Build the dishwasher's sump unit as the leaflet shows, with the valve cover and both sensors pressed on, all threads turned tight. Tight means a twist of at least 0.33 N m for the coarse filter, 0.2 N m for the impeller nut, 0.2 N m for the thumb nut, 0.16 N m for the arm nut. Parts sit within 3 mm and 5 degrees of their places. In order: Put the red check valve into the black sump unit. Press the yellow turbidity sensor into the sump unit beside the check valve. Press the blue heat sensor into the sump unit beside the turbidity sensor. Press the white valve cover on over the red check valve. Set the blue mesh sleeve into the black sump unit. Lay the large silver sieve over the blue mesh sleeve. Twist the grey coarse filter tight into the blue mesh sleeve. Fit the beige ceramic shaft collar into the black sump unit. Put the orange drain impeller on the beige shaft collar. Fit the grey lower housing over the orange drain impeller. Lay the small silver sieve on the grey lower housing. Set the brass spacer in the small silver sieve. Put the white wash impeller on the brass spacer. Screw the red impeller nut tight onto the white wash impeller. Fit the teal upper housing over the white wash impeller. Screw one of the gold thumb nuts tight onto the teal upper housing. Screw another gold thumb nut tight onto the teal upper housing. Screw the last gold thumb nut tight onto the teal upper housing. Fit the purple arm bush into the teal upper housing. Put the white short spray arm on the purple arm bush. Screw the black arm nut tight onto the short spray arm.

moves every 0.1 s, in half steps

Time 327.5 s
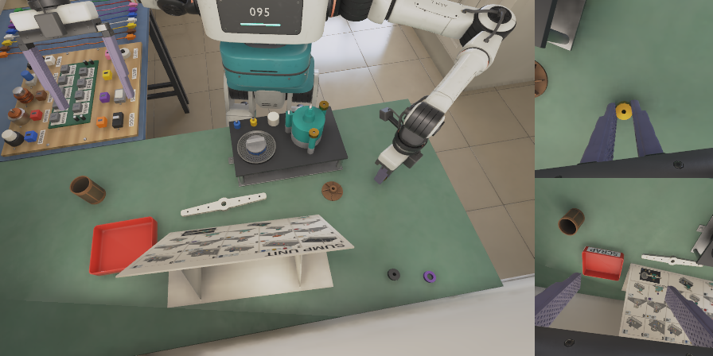C564 R407615354510588453598500521128e361591439 L580689344499600499577501564022e627615403

L499428501
L496412501501498499500
L486404506501490499500
L473404513501482499500
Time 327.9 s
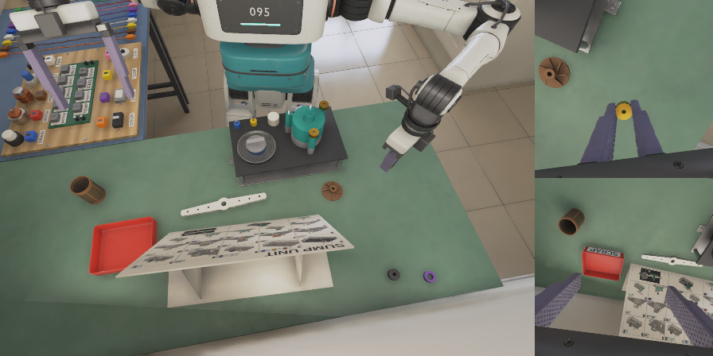C564 R407615354510588453598500520128e361591439 L577670345500600500574500568022e626612402

L456412521500472500500
L440424528501462501500e483476469
L428438535501452501500e478470463
L418448539501446501500
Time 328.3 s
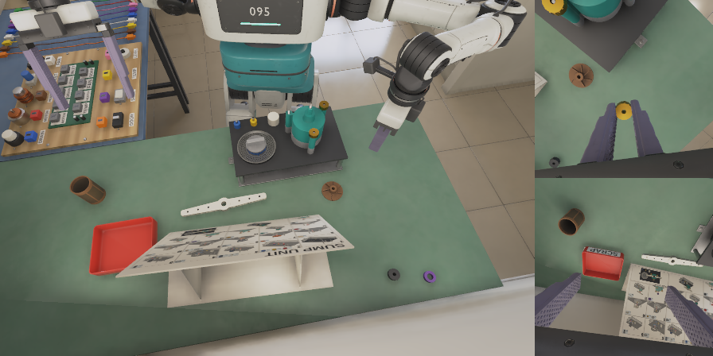C564 R407615354510588453598500520128e361591439 L564654352500600499549500587022e623607396

L413452540501444501500
L415454539501442501500
L413456540501442501500
L413454540501444501500
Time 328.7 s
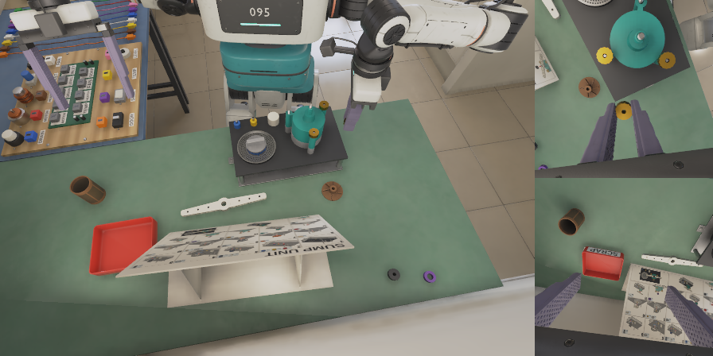C564 R407615354510588453598500520128e361591439 L545644361500600500509500600022e614600384

L413454540501444501500e442450453
L413454540501442501500e437442458
L413456540501442501500e431440464
L412462539500442500500e427438471
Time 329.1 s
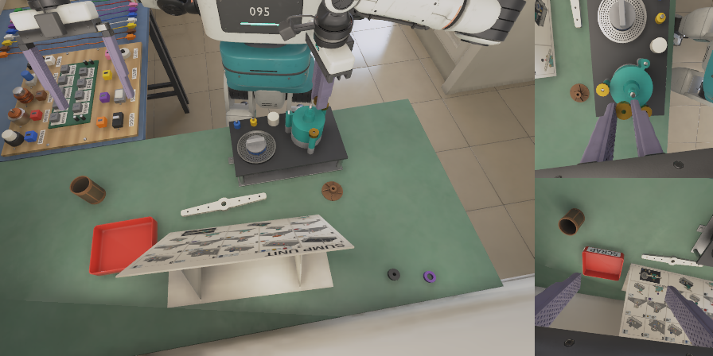C564 R407615354510588453598500520128e361591439 L526634369501600500466500594022e600588375

L415484539499442501500
L421514536500446503500
L446548525500464503500
L472572511501482501500
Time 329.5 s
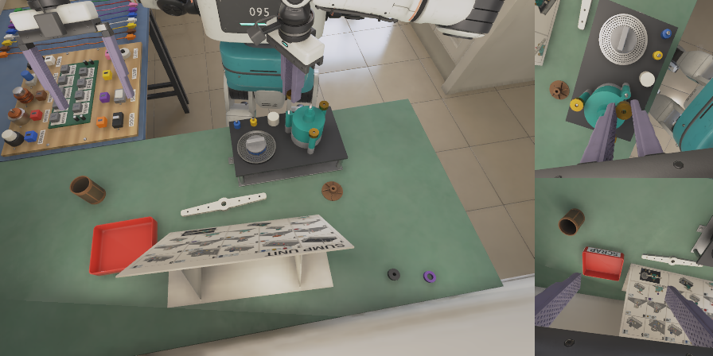C564 R407615354510588453598500520128e361591439 L511640376501600500438501579022e586580370

L490568504501492501500
L499548501
L500524500
hold
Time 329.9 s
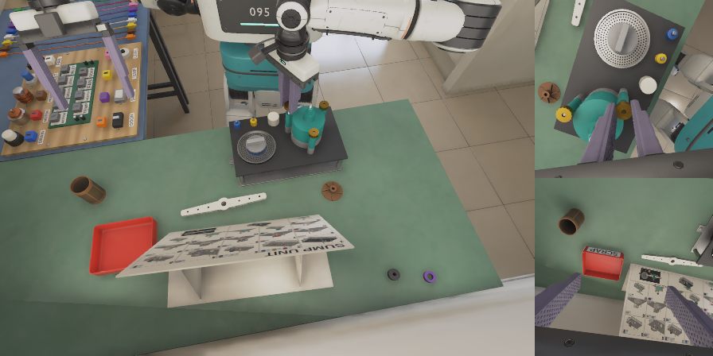C564 R407615354510588453598500521128e361591439 L511648376500600500436500577022e585585367

hold
hold
L503500500
L503504500
L501508499
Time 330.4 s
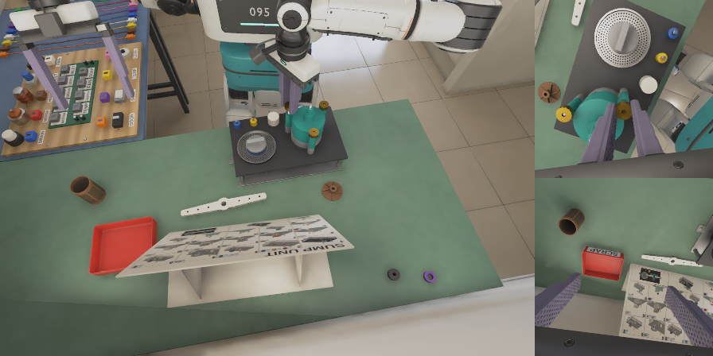C564 R407615354510588453598500521128e361591439 L511649376500600500436500577022e586585367

L500510500
L500512500
L500512500
L500510500
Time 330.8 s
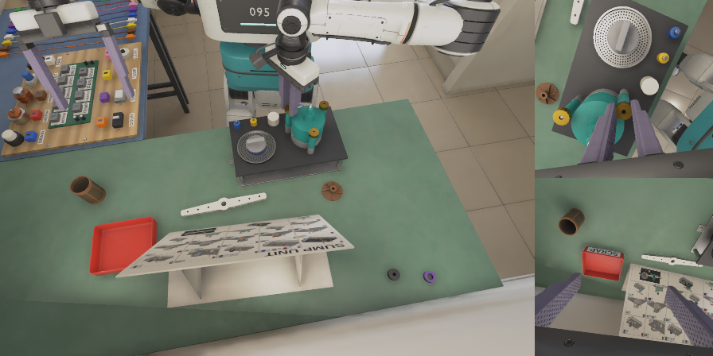C564 R407615354510588453598500521128e361591439 L511652376500600500436500577022e586586367

L500510500
L500510500
L500508500
hold
hold
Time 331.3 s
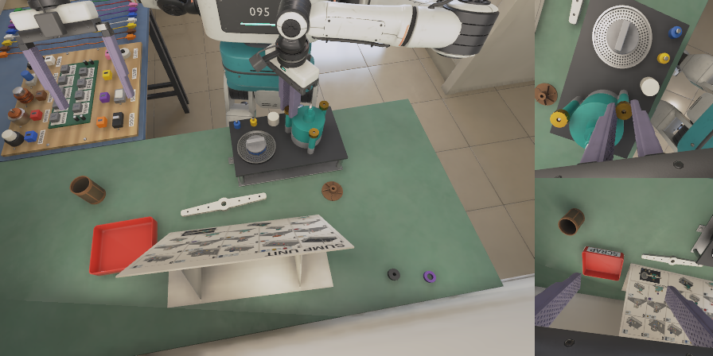C564 R407615354510588453598500521128e361591439 L511653377500600500436500577022e586587367

L501504499500544500500
L501502499500586500500e500516494
L501502499500602500500
L501502499500604500500
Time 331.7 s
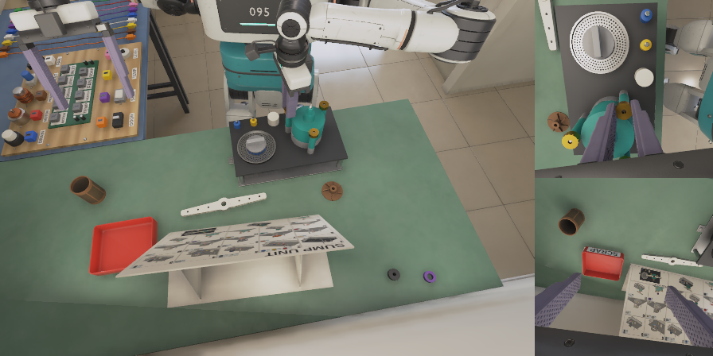C564 R407615354510588453598500521128e361591439 L511653377500600500482500598022e585590366

L501500499500606500500
L501500499500606500500
L501500499500606500500e497518494
L501500499500604500500
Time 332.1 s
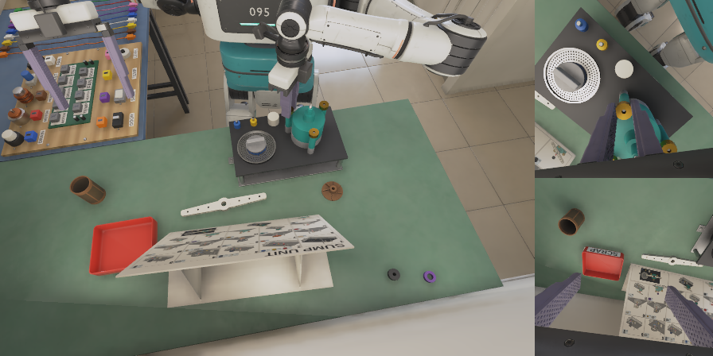C564 R407615354510588453598500521128e361591439 L511653377500600500557500582022e584595364

L501500499500604500500
L501500499500600500500
L501500499500574500500
L501500499500548500500
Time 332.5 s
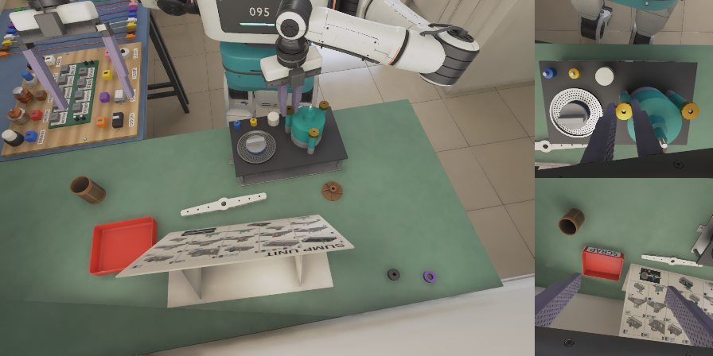C564 R407615354510588453598500521128e361591439 L511653377500600500596500527022e583600362

L501500499500536500500
L501500499500534500500e503502500
L501500499500534500500
L501500499500538500500
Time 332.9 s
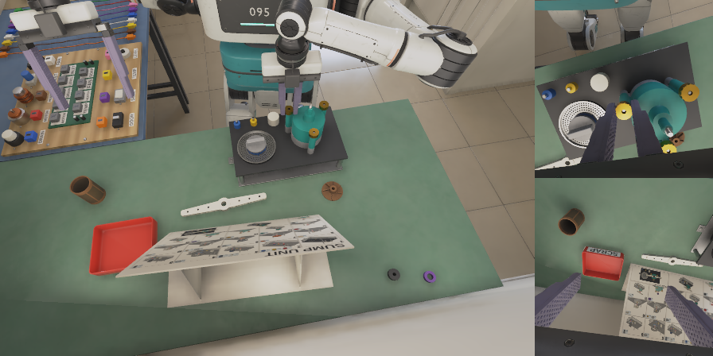C564 R407615354510588453598500521128e361591439 L511653377500600500600500500022e583601362

L501500499500562500500e506490503
L501500499500588500500e506490503
L501500499500600500500
L501500499500604500500e501496501
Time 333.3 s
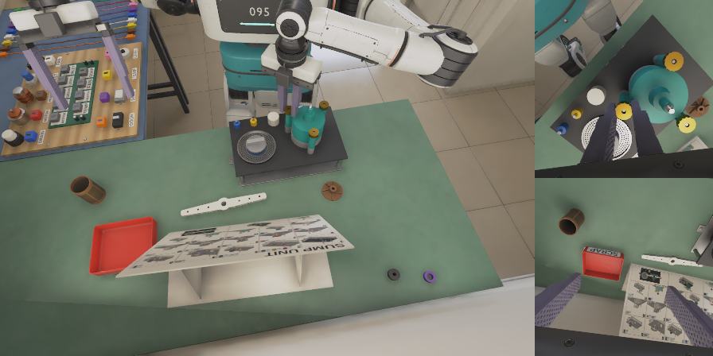C564 R407615354510588453598500521128e361591439 L511653377500600500583500444022e583601362

L501500499500604500500e503490503
L501500499500598500500
L501500499500568500500
L501500499500534500500
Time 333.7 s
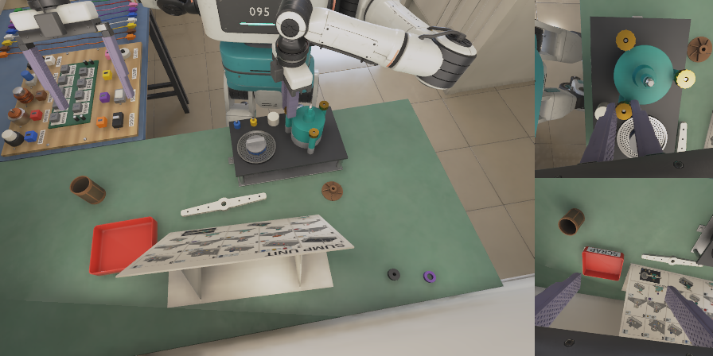C564 R407615354510588453598500521128e361591439 L511653377500600500529500404022e583601362

L500500500500520500500
L500500500500518500500
L500500500500516500500
L501500499500516500510
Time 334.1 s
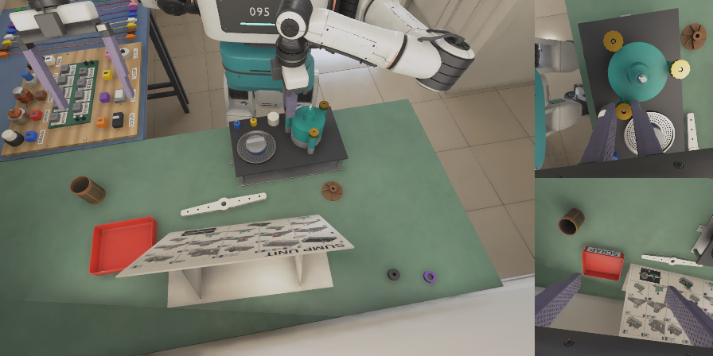C564 R407615354510588453598500521128e361591439 L511653377500600500515500401022e583602362

L501500499500512500500
L501500499500506500500
hold
L500500500500502500500
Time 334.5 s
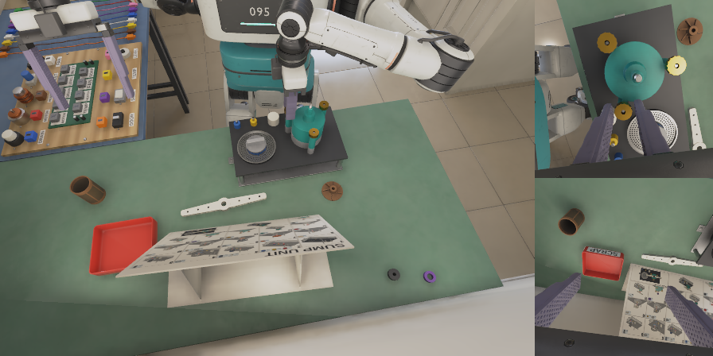C564 R407615354510588453598500521128e361591439 L511653376500600500509500400032e583603362

L499500501500504500500
hold
L500500500500502500500
Le501494501
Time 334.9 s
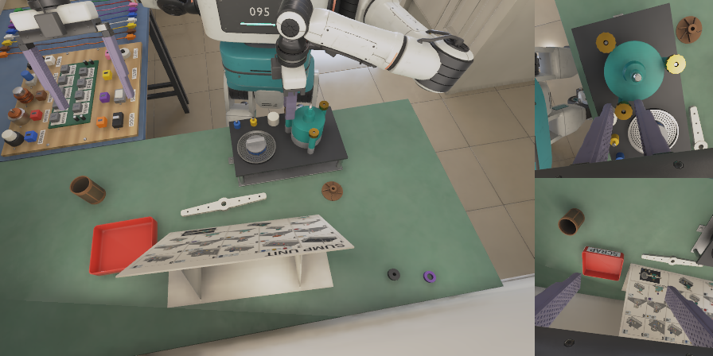C564 R407615354510588453598500521128e361591439 L511653376500600500507500400032e583603362

hold
hold
L500500500500454500500
L500500500500410500500
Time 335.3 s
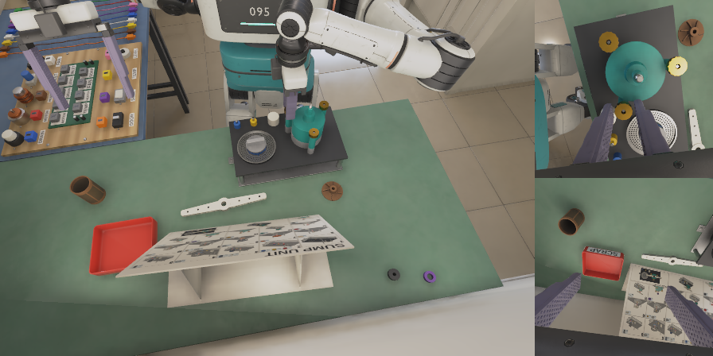C564 R407615354510588453598500521128e361591439 L511653376500600500520500402032e583602362

L500500500501394501500e506474509
L500500500501394501500
L500500500500394500500
L500500500500394500500
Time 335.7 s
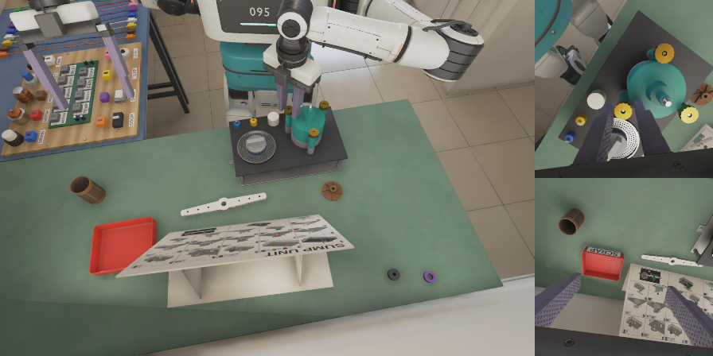C564 R407615354510588453598500521128e361591439 L511653376500600500584500446032e584597363

L500500500500392500500
L500500500500392500500e506474509
L500500500500394500500
L500498500500394500500
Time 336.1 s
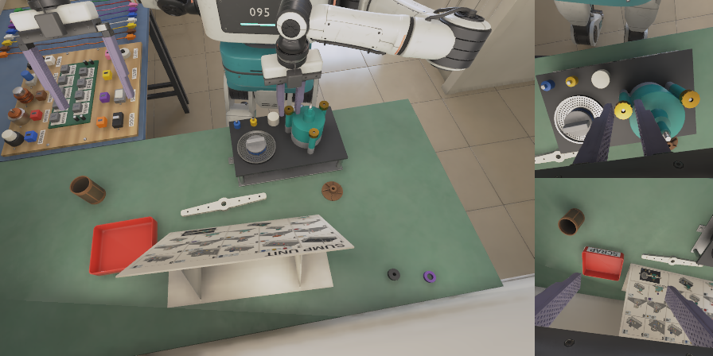C564 R407615354510588453598500521128e361591439 L511653376500600500597500524032e585592365

L500500500501392501500e504476510
L500500500501392501500
L500500500500394500500
L500500500500394500500
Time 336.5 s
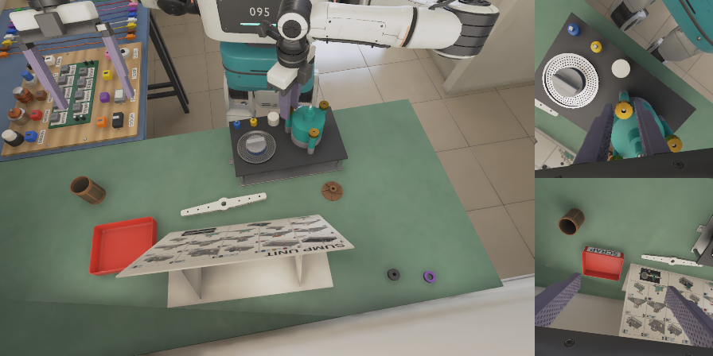C564 R407615354510588453598500521128e361591439 L511653376500600500549500587032e586587367

L500500500500394500500e501470513
L500500500500394500500
L499500501500392500500
L500500500500392500500
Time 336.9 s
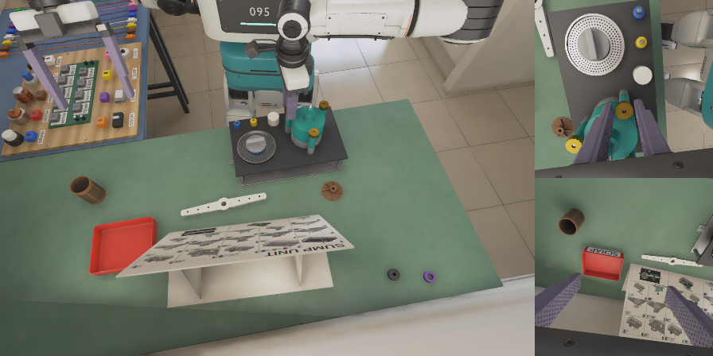C564 R407615354510588453598500521128e361591439 L511653377500600500471500596032e586581369

L500500500500394500500e498470516
L500498500500394500500
L500498500500394500500
L500500500500394500500
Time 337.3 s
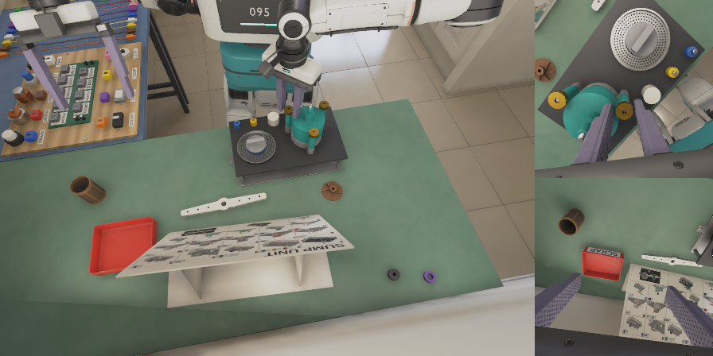C564 R407615354510588453598500521128e361591439 L511653376500600500411500545032e586575372

L500500500500394500500e493466518
L500500500499392499500
L500500500500392500500
L500500500500398500500
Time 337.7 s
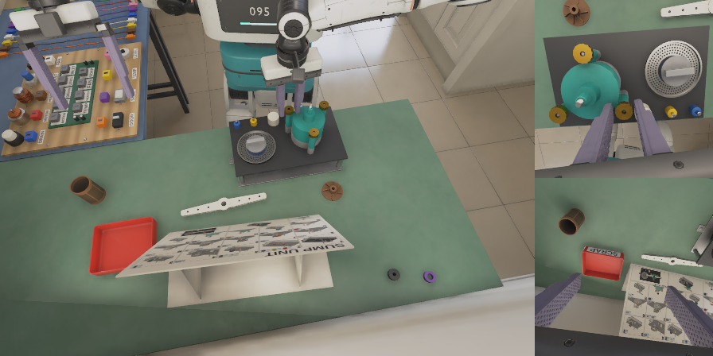C564 R407615354510588453598500521128e361591439 L511653376500600500406500467032e584568376

L500500500500416500500
L500500500500438500480
L500500500500464500500
L500500500500482500500
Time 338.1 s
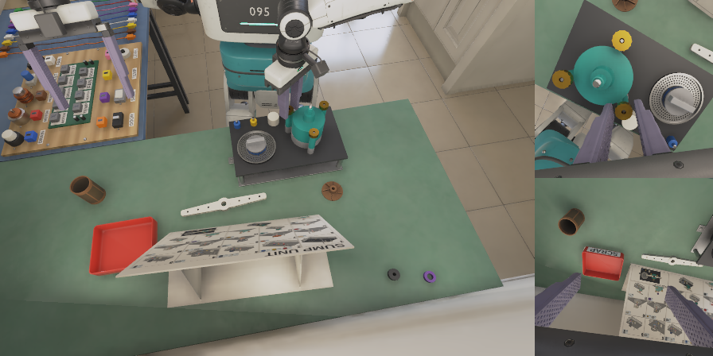C564 R407615354510588453598500521128e361591439 L511653376500600500432500426023e583564379

hold
hold
hold
hold
L500500500500546500500e503510494
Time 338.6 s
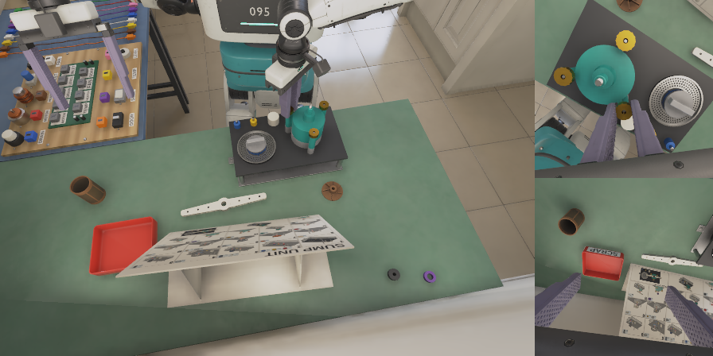C564 R407615354510588453598500521128e361591439 L511653376500600500435500424022e583564379

L500500500500592500500
L500500500500608500500
L500500500500608500500
L500500500500608500500e506530483
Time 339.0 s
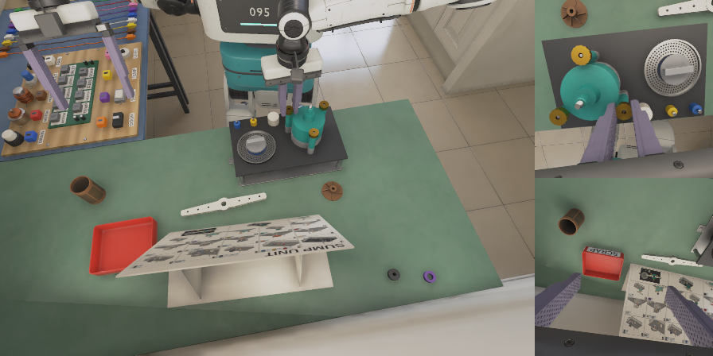C564 R407615354510588453598500521128e361591439 L511653376500600500401500489022e585571375

L500500500500608500500
L500500500500608500500
L501500501500608500500
L501500501500608500500e503524486
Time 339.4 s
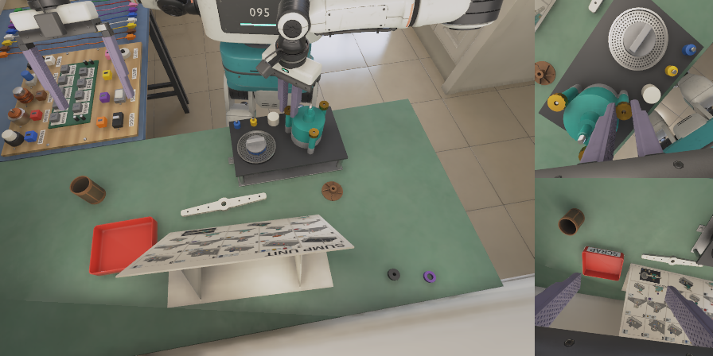C564 R407615354510588453598500521128e361591439 L511653376500600500424500565022e586577371

L503500500500608500500
L503500500500608500500
L503500500500608500500
L501500499500608500500e500522492
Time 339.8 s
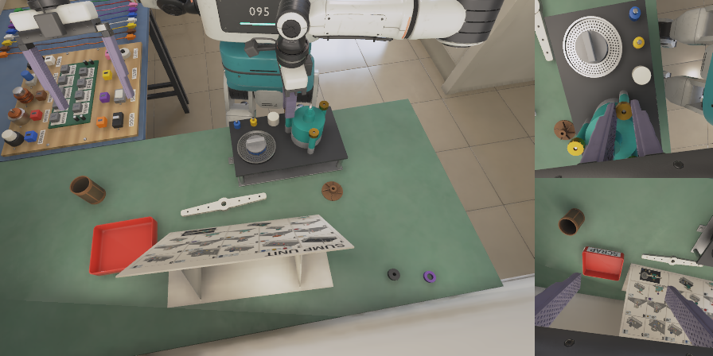C564 R407615354510588453598500520128e361591439 L511653377500600500496500600022e586583368

L501500499500610500500
L501500499500610500500
L501500499500608500500
L501500499500608500500e501520493
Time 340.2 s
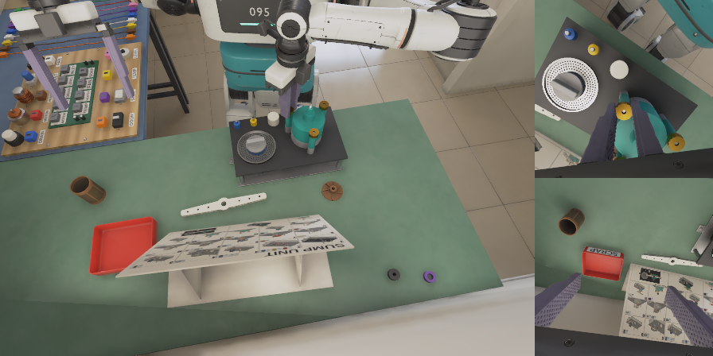C564 R407615354510588453598500521128e361591439 L511653377500600500570500571022e585589366

L501500499500608500500
L501500499500608500500
L501500499500608500500
L500500497500608500500e499520493
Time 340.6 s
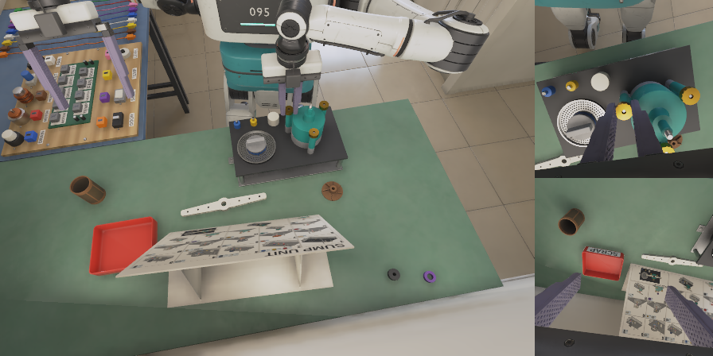C564 R407615354510588453598500521128e361591439 L511653377500600500600500497022e585594364

L500500497500608500500
L500500497500610500500
L500500497500610500500
L500500497500608500500e499518496
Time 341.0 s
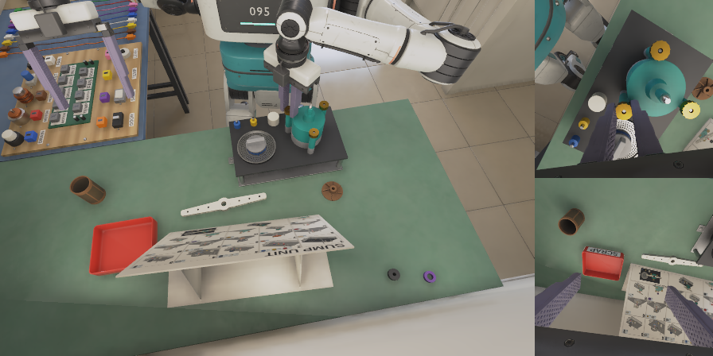C564 R407615354510588453598500521128e361591439 L511653377500600500566500425022e584599363

L500500497500604500500
L499500499500584500500
L499500499500562500510
L499500499500538500500
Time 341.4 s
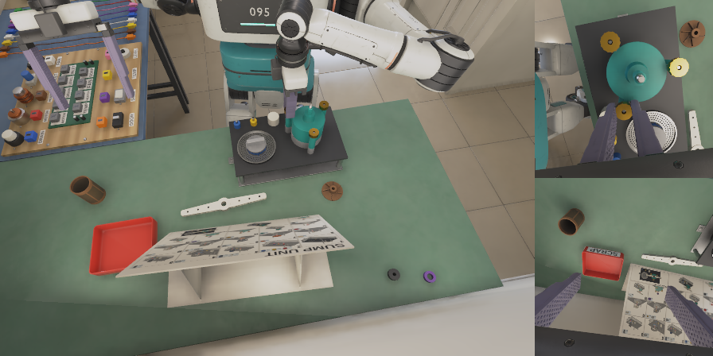C564 R407615354510588453598500521128e361591439 L511653377500600500508500400022e583603362

L499500499500518500500
L499500499500506500500
hold
hold
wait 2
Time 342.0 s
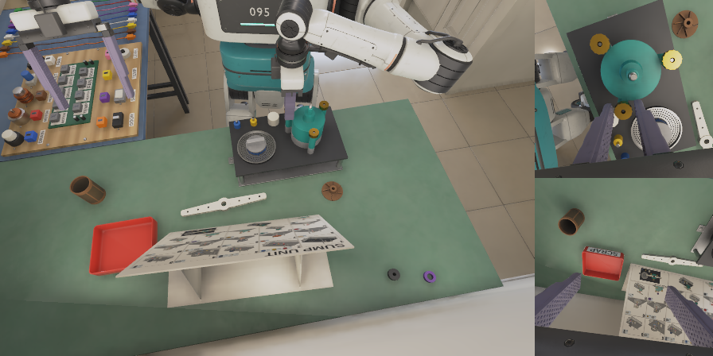C564 R407615354510588453598500521128e361591439 L511653376500600500500500400032e583603362

L500500500500456500500e506488503
L500500500500410500500
L501500501500394500500
L500500500500394500500e508478506
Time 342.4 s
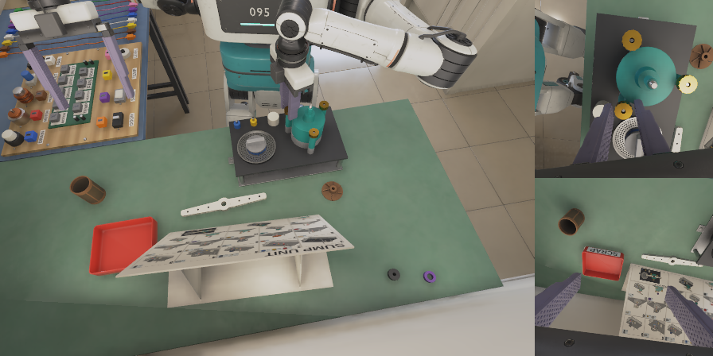C564 R407615354510588453598500521128e361591439 L511653376500600500550500413032e583600362

L500500500500392500500
L500498500500392500500
L500500500501394501500e508476509
L500500500501394501500
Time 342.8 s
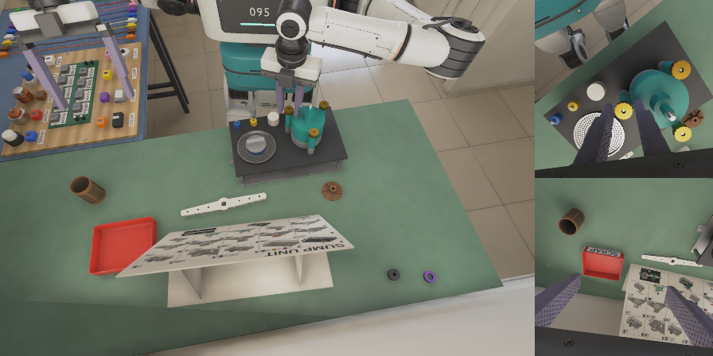C564 R407615354510588453598500521128e361591439 L511653376500600500597500477032e585595364

L500500500500392500500
L500500500500392500500
L500500500500394500500e504474510
L500500500500394500500
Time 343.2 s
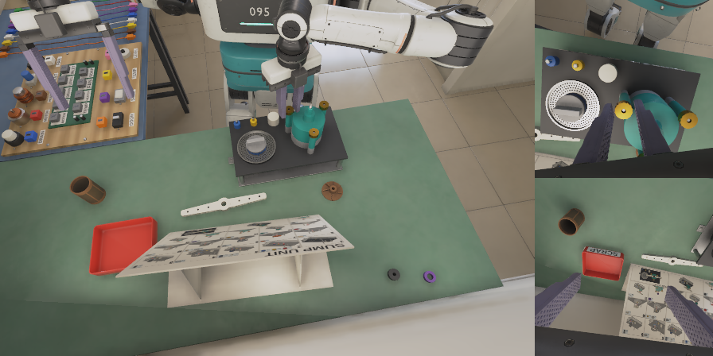C564 R407615354510588453598500520128e361591439 L511653376500600500584500554032e585590366

L500500500500394500500
L500500500500394500500
L500498500500392500500e503472511
L500500500500392500500
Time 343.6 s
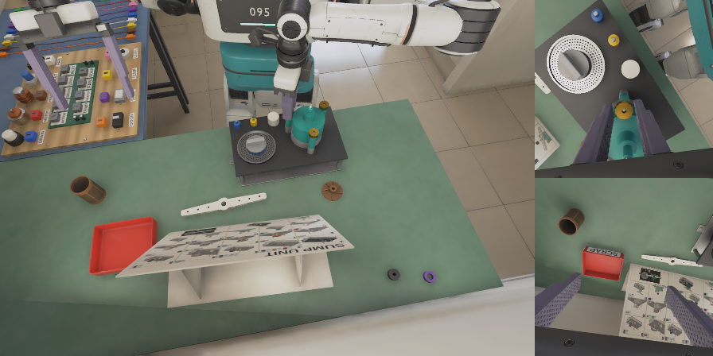C564 R407615354510588453598500521128e361591439 L511653376500600500519500598032e586585368

L500500500500394500500
L500500500500394500500e500472514
L500500500500392500500
L500500500500392500500
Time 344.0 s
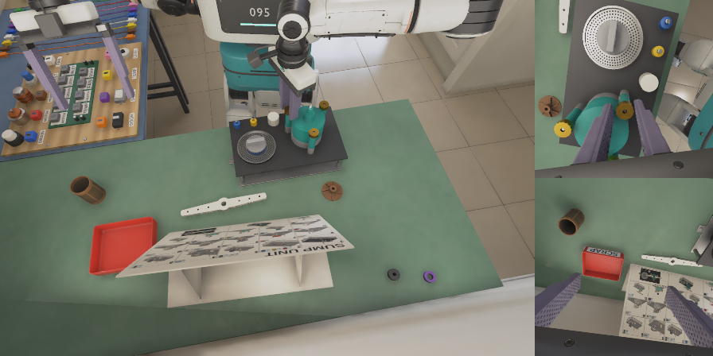C564 R407615354510588453598500521128e361591439 L511653376500600500442500581032e586579370

L500500500500394500500
L500500500500394500500e497466517
L499500501500394500500
L500498500499394499500
